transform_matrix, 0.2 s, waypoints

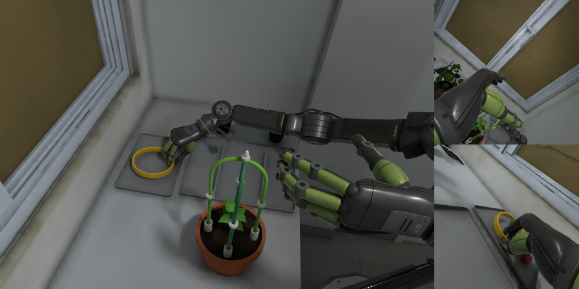R 663 -495 20, 41 13 -90, 85 29 43, 1, tips 20 46 122, 22 65 128, 4 59 123, -9 34 61, -19 32 62. L 472 -40 497, 25 -96 -10, -97 -25 -5, 96, tips 15 12 123, 21 -106 124, 4 -106 125, -13 -107 122, -28 -104 102. Base. Camera 668 223 781, -14 -71 -69, -99 15 4
right matrix: -0.323 0.854 0.408 0.663 0.946 0.294 0.132 -0.495 -0.007 0.429 -0.903 0.020; gripper: 0.001; thumb: 0.020 0.046 0.122; index: 0.022 0.065 0.128; middle: 0.004 0.059 0.123; ring: -0.009 0.034 0.061; little: -0.019 0.032 0.062
left matrix: -0.024 -0.967 0.254 0.472 -0.115 -0.250 -0.961 -0.040 0.993 -0.052 -0.105 0.497; gripper: 0.096; thumb: 0.015 0.012 0.123; index: 0.021 -0.106 0.124; middle: 0.004 -0.106 0.125; ring: -0.013 -0.107 0.122; little: -0.028 -0.104 0.102
base: 0.000 0.000 0.000

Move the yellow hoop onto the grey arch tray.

right matrix: -0.331 0.851 0.407 0.658 0.944 0.301 0.137 -0.486 -0.006 0.430 -0.903 0.052; gripper: 0.000; thumb: 0.014 0.056 0.117; index: 0.022 0.058 0.127; middle: 0.004 0.068 0.127; ring: -0.010 0.037 0.059; little: -0.019 0.034 0.059
left matrix: -0.025 -0.967 0.254 0.472 -0.112 -0.250 -0.962 -0.040 0.993 -0.052 -0.102 0.497
